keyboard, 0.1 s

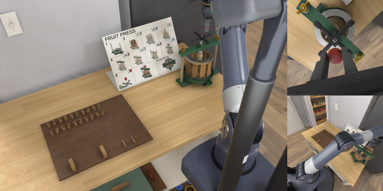R 277 721 1249, 1 100 1, 5 -1 100, 28. Base. Camera 1041, -3 68 73, 100 4 0

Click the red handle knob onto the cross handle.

> a3 f3 w1 x12
